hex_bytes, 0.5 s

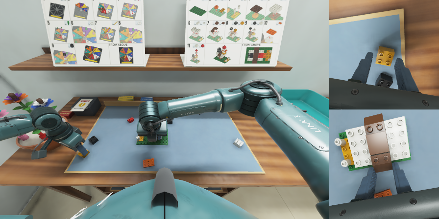R -46 429 289, 0 97 26, 100 0 1, 31. L -375 461 241, 0 100 0, -93 0 36, 42. Base. Head 0 42. Camera 511, 0 67 74, 100 0 0

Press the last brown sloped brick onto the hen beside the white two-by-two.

8148007F97FD80080EFE37F180D8608008008009E7800800800800800
